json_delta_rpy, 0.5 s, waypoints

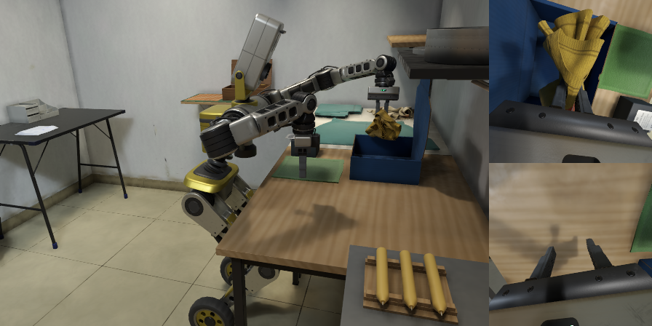R 323 -280 882, 0 0 -100, -17 99 0, 59. L 543 144 952, 0 -27 -96, -100 -2 0, 15. Base. Camera 526 -1364 1307, -32 88 -34, 94 33 -4

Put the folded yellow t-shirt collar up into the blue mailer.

{"right": {"position": {"x": -0.1, "y": 0.1, "z": 0.1}}, "left": {"position": {"x": 11.6, "y": 10.9, "z": -16.6}, "rotation": {"roll": -5.3, "pitch": 0.0, "yaw": 0.4}, "grip": 0.08}, "base": {"forward": -0.2, "left": 0.0, "turn_left": 0.0}}
